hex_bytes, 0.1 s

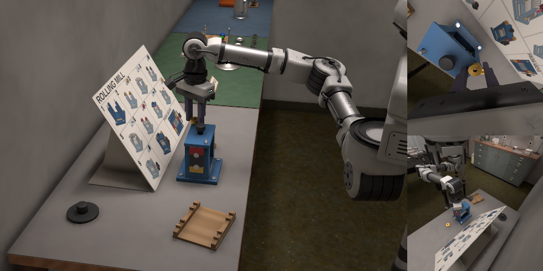R -18 637 1235, 0 100 0, -75 0 66, 35. Base. Camera 788, 1 49 87, 100 -1 0

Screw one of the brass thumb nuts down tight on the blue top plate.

8007FD8048097E7549ADA800800800
